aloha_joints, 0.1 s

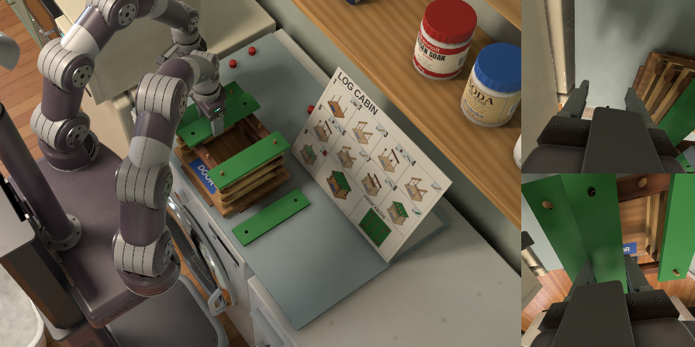R joints -41 30 20 84 0 46 41, 395 104 207, 0 0 -100, 0 -100 0, 57. L joints 16 26 32 85 0 36 -16, 459 302 154, 1 0 -100, 1 -100 0, 68. Torso joints 804. Base. Camera -53 -846 1694, 27 43 -86, 82 -57 -3
[0.277, 0.449, 0.563, 1.491, 0.004, 0.632, -0.275, 0.72, -0.718, 0.522, 0.342, 1.465, 0.002, 0.810, 0.718, 0.61, 0.804, 0.000, 0.000, 0.000]

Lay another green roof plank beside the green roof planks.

[0.278, 0.449, 0.563, 1.491, 0.004, 0.632, -0.276, 0.72, -0.717, 0.524, 0.342, 1.463, 0.002, 0.811, 0.717, 0.50, 0.804, 0.000, 0.000, 0.000]
